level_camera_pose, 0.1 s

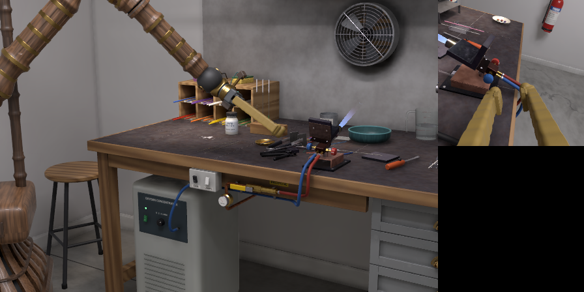R 192 430 2078, 72 48 -50, -37 -34 -86, 33. Camera 1363, 0 23 97, 100 1 0
R548608770572548450463466414033

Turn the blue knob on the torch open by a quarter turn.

R547606769571549450463465414033
